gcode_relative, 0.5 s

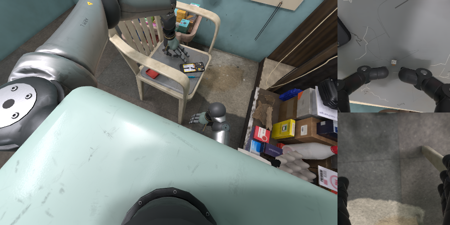R 369 -91 330, 0 0 -100, 0 100 0, 126, tips 0 -75 145, 23 74 147, 0 74 147, -23 74 147. L 694 271 454, 13 -8 -99, -2 100 -8, 12, tips 0 15 129, 23 -102 129, 0 -14 131, -23 -103 129. Camera 104 24 1037, 33 15 -93, 42 -91 0

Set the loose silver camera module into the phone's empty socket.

T2 G91 G1 X3.3 Y-1.9 Z-3.4 A0.0 B0.1 C-0.3 S11.5
